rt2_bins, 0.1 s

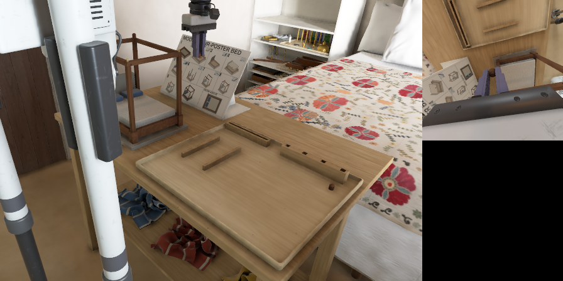R 728 29 311, 1 0 -100, -97 26 -1, 14. Base. Camera -175 -510 571, 77 40 -49, 49 -87 5

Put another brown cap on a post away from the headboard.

0 130 146 135 128 128 128 239 128 128 128
